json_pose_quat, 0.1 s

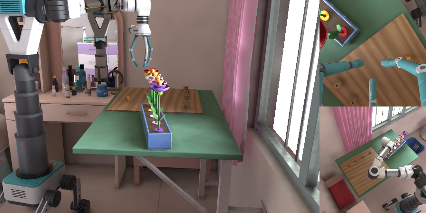R 127 -610 1019, -2 -2 -100, 84 54 -3, 40, tips 0 -26 199, 22 13 200, -23 13 200. Base. Camera -1352 -1036 1253, 94 21 -28, 23 -97 2
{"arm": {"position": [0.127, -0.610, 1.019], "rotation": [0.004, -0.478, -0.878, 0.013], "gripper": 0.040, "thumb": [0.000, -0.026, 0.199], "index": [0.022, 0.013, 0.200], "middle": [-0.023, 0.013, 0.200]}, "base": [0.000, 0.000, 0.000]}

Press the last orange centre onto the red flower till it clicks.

{"arm": {"position": [0.174, -0.565, 0.960], "rotation": [0.002, -0.596, -0.803, 0.003], "gripper": 0.034, "thumb": [0.000, -0.022, 0.199], "index": [0.019, 0.011, 0.200], "middle": [-0.019, 0.010, 0.200]}}
